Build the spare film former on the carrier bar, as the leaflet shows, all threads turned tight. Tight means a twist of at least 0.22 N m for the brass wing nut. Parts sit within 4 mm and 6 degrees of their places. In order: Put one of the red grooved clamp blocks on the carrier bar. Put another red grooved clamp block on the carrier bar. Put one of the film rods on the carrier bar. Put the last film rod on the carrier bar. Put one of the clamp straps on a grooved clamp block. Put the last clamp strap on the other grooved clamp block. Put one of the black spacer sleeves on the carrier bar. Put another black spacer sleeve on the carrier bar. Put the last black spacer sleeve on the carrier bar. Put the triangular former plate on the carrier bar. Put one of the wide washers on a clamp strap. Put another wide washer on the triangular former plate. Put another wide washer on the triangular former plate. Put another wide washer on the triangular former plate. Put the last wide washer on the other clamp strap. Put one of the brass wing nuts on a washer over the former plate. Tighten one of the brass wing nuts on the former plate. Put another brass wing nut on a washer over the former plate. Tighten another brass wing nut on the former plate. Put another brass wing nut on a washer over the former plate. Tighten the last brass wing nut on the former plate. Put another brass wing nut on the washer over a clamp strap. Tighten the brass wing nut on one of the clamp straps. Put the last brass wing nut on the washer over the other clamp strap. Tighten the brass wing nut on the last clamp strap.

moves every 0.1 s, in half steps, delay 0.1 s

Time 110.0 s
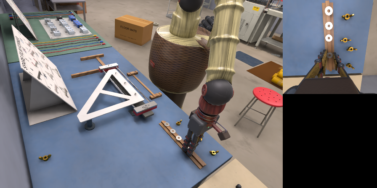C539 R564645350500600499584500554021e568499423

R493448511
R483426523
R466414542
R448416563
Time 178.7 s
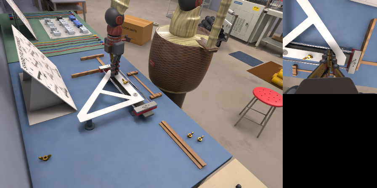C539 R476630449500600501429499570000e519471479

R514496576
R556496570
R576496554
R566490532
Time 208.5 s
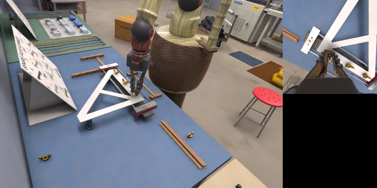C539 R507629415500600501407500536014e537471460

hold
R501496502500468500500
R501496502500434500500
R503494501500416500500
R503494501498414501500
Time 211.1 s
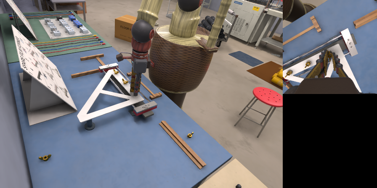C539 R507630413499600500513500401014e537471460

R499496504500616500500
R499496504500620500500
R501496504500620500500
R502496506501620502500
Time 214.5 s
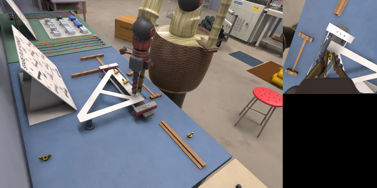C539 R507628414499600500462500407014e538470461

R501494502498414501500
R501494502498432501500
R501496504500464500500
hold
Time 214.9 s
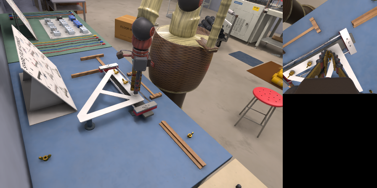C539 R507628414499600499513499401014e538469461

hold
R501502504500500500500
R499508504
R499510504
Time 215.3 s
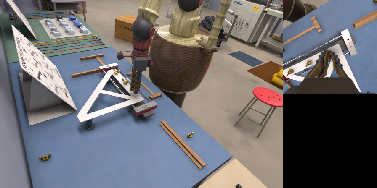C539 R507628414499600500515500401014e538470461

R499508503500508500500
R501502502500546500500
R501498504500588500500
R502496506501614502500
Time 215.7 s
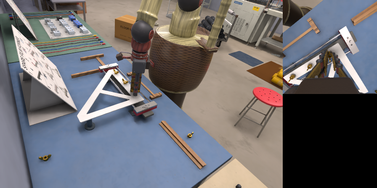C539 R507630414499600500495500400014e537471460

R500496506501620502500
R501496504501620502500
R501496504500620500500
R502498506500620500500
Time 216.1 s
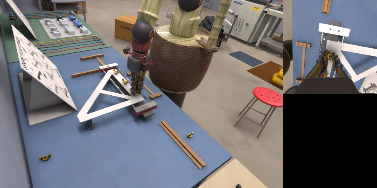C539 R507630414499600501423500436014e537471460

R502498506500620500500
R503496503501620502500
R503494503501614502500
R503492503500574500500
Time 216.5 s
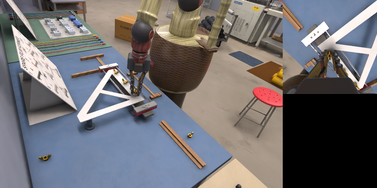C539 R507630415500600502401499514014e537472460

R501492504500532500500
R501492502
hold
Re501506504
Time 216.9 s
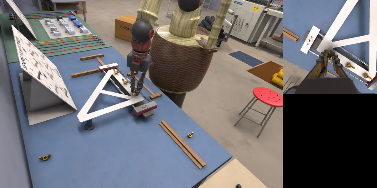C539 R508629415500600502407499536014e537471460

hold
hold
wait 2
R501496504
R501494504
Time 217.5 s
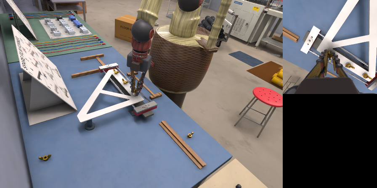C539 R508629415500600502407499536014e538471460

hold
R501494502
hold
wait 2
R501496502498468501500
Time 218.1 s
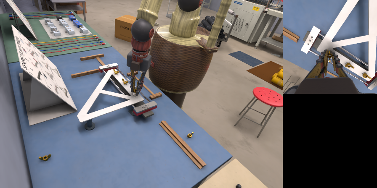C539 R507629415500600502407499536014e538471461

R501496502497434499500
R501494502499416498500
R501494502500414500500
R500494500500414500500
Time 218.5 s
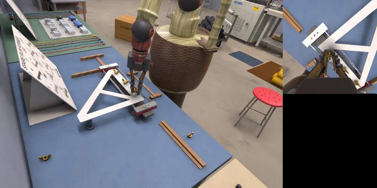C539 R507629415500600501400500501014e538471461

R502496499500414500500
R500496500500414500500
R501496502498414501500
R501494502498416501500
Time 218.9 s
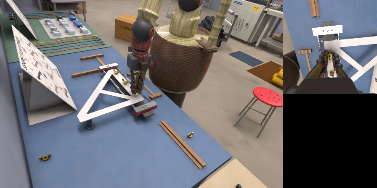C539 R507628414499600501417500444014e538471461

R500494500500416500500
R500494500500414500500
R502494499499414498500
R502494499499414498500
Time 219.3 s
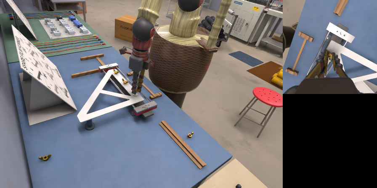C539 R507628414499600500462500407014e538470461

R500494500500420500500
R501496502498448501500
R501496502498478501500
hold
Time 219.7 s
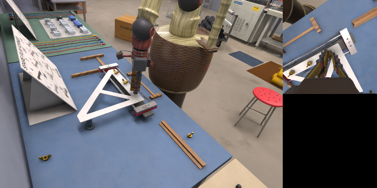C539 R507628413499600500513500401014e538470461

hold
hold
R501498504
R501502504
R502504506
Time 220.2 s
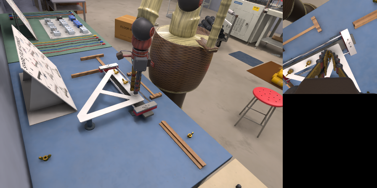C539 R507628414499600499515499401014e538470461

R501504504
hold
R501500502
R501500502
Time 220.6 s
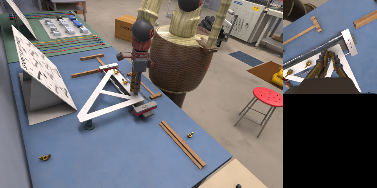C539 R507629414499600499515499401014e538471461

hold
R501500502
hold
R503500503
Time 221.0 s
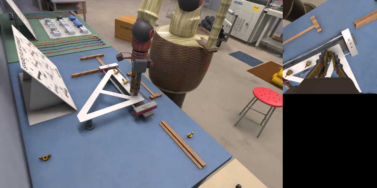C539 R507630414499600499515499401014e537471460

R503500503
R501500504
hold
R501498502
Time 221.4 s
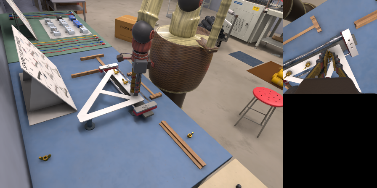C539 R507630414499600499515499401014e537472460

R501500502
hold
R501496502
hold
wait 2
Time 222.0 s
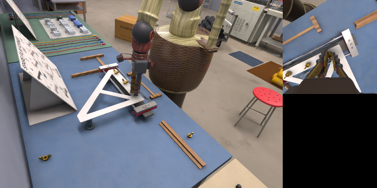C539 R508631414499600499515499401014e537472460

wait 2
R499498503
R499498503500508500500
R499500503500546500500
R499500504501590502500
R499500504501616502500
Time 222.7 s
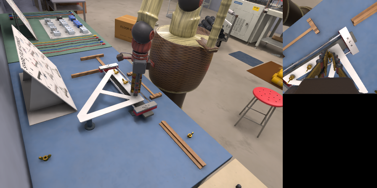C539 R507631414499600500495500400014e537472459

R499500504500620500500
R499500504500622500500
R500500506500622500500
R500500506501622502500
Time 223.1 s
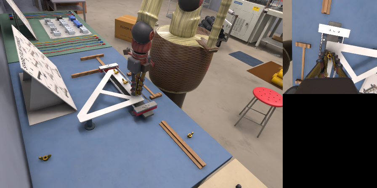C539 R507631414499600500423500436014e537472459

R500500506502622499500
R502500506502622499500
R502498506500614500500
R502496506501576502500
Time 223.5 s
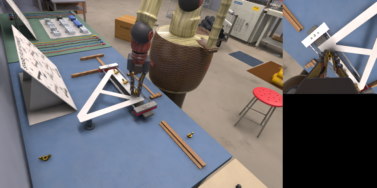C539 R507631414500600501401500514014e537472459

R502492506
hold
R502492506500502500500
hold
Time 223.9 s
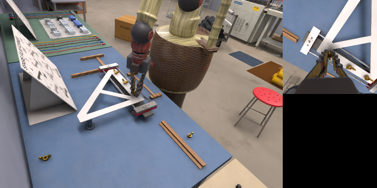C539 R508631414500600501407500536014e537472460

hold
R501496504
hold
hold
hold
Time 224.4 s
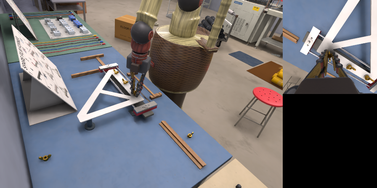C539 R508631414500600501407500537014e537472460

R501496502
hold
hold
hold
R501496502500500500512
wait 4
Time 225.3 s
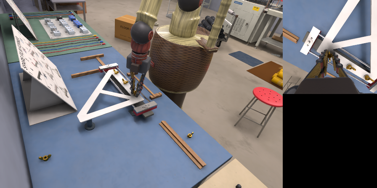C539 R507631414501600501407500537017e537472459

hold
hold
R501488504498500501500
R501476504496500501500
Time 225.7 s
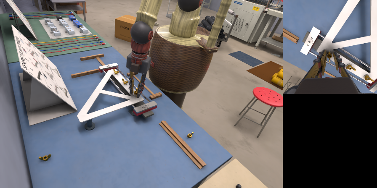C539 R507631414501600501407500537026e537472459

R503464503
R503464503498500501474
R511472496
R521486486
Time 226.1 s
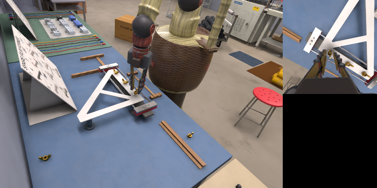C539 R508625414500600499407500537026e539469463

R531498479
R534508476
R505516473
R461522467
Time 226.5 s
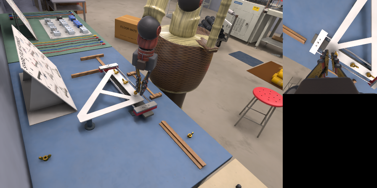C539 R514626409500600500407500536004e542468461

R426518483
R422508519
R452498557
R495494582
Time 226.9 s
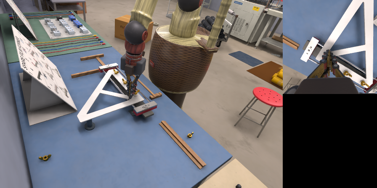C539 R500629408500600499407501537000e535474458

R534496586
R556496576
R564498533
R568500487
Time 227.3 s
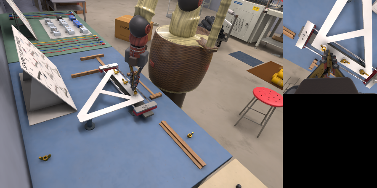C539 R506629423500600498407500537000e536469465

R550500442
R522498423
R481496422
R447496438
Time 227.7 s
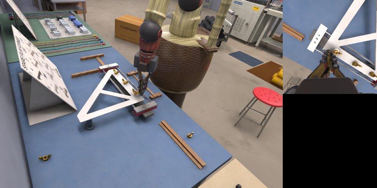C539 R514629412499600500407499537000e541470460

R427496472
R423496516
R454496556
R492496581
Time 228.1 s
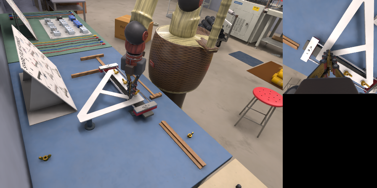C539 R500629408500600499407501537000e535474457

R534496586
R556496576
R564496533
R568500487
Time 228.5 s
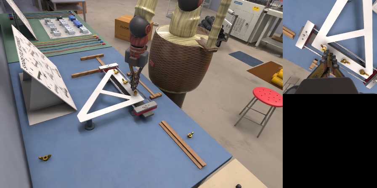C539 R507629423500600498407500537000e536469465

R548500443
R522500423
R481496422
R449496437
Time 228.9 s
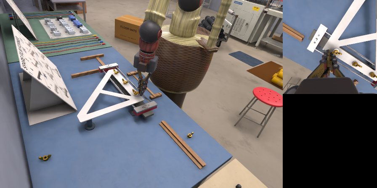C539 R514630412499600500407499537000e541470460

R427496472
R423496516
R452496557
R491496579
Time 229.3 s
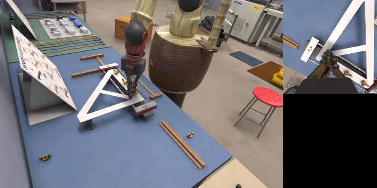C539 R500630408500600500407501537000e535474457

R534498586
R556496576
R565496535
R566498488
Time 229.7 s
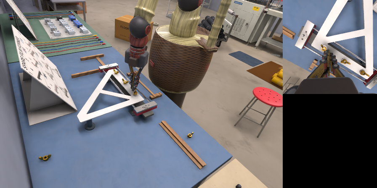C539 R506629423500600498407500537000e536469465

R549500445
R522500423
R483498421
R449496437
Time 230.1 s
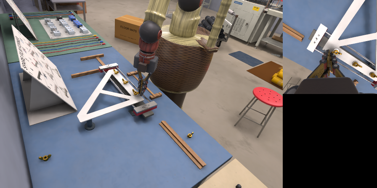C539 R514630412499600500407499536000e541470460

R427496472
R423496516
R451496555
R491496579
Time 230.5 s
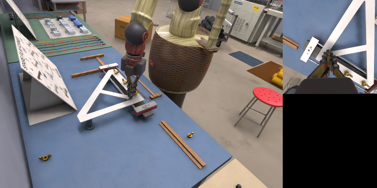C539 R500630408501600499407501537000e535474457

R532496586
R555496578
R564496537
R568500489
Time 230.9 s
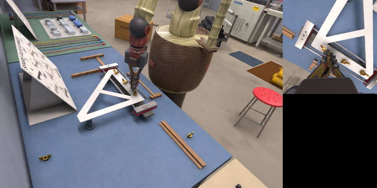C539 R506630423500600498407500537000e536470465

R551500444
R524500422
R481496420
R447496438
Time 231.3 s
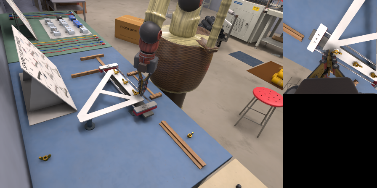C539 R514630412499600500407499536000e541471460

R427496472
R425496515
R453496554
R491494577
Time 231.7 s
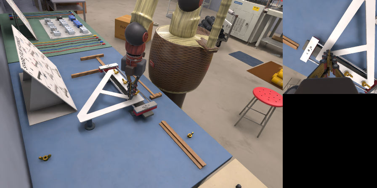C539 R501630408500600499407501537000e535474457

R532496586
R552496577
R547488551
R525472523503500501526
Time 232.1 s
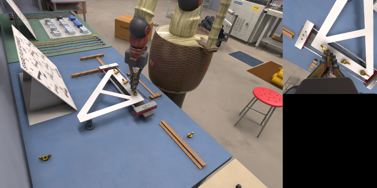C539 R506630423500600498407500537000e536470465

R506468492
R498478469
R498490456
R499494449
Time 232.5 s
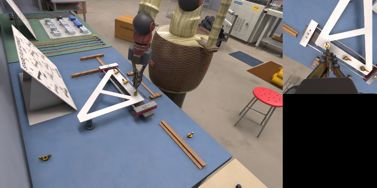C539 R508626421499600500407499537004e539467466

R502496463
hold
hold
hold
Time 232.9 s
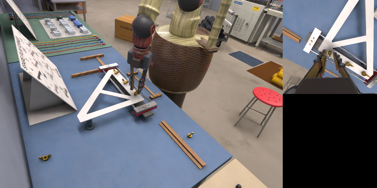C539 R508625414499600500407499537026e539468463

R501496502
hold
hold
R500498500
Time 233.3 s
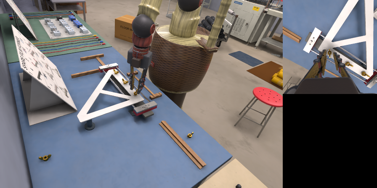C539 R508625414499600500407500537026e539468463

hold
hold
R501498502
R501508504
R501520504
